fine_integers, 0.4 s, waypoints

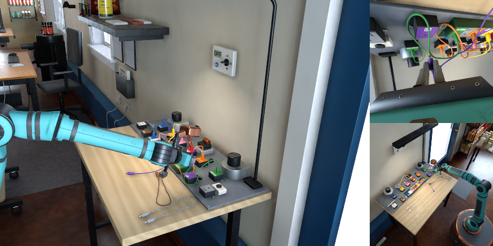R 837 -400 119, 87 6 -49, -6 100 0, 12. Camera -128 -1201 802, 70 61 -38, 66 -75 2
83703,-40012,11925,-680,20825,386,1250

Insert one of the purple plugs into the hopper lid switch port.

83730,-40141,10853,-679,20839,355,48
